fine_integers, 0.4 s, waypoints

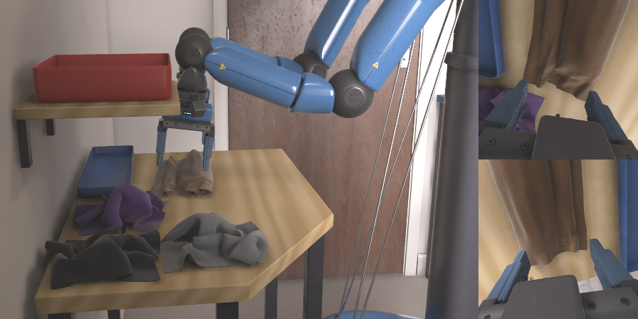R 582 -68 70, 14 3 -99, 99 -6 13, 87. L 595 154 69, 13 -3 -99, -99 6 -13, 83. Base. Camera 638 1354 402, -13 -96 -27, -99 13 0
58229,-6825,6964,22264,21087,1873,8691,59527,15429,6898,-21017,22307,-1648,8337,0,0,0

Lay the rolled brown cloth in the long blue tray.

55652,-5762,7609,22149,21062,2603,9391,56845,15146,7519,-20856,22118,-2214,9037,-64,-2,0
